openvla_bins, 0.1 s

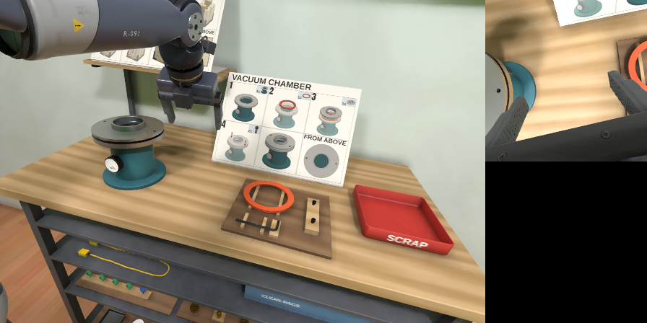R -111 -96 575, -3 57 82, 99 14 -7, 100. Base. Camera 405, 8 -87 -48

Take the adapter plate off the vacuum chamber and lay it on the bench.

110 123 131 129 125 124 233 128 128 128
